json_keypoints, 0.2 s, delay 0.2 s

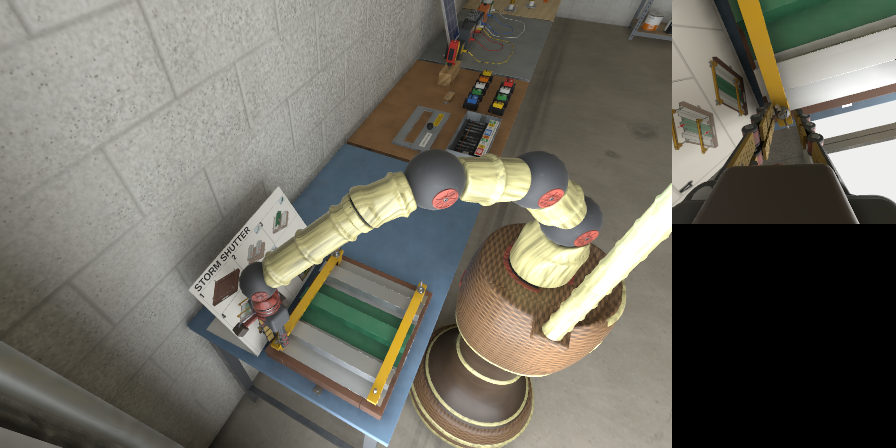R 588 492 905, -1 0 -100, -97 22 0, 34. Base. Camera 226 769 1834, 34 -57 -75, -87 -49 -3
{"arm": {"points": [589.1, 492.3, 1024.9, 614.8, 486.0, 904.8, 562.2, 498.0, 905.1]}, "base": [0.0, 0.0, 0.000]}

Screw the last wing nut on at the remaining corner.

{"arm": {"points": [590.6, 476.1, 1041.0, 617.0, 472.0, 920.9, 563.8, 480.7, 921.0]}, "base": [0.0, 0.2, 0.000]}
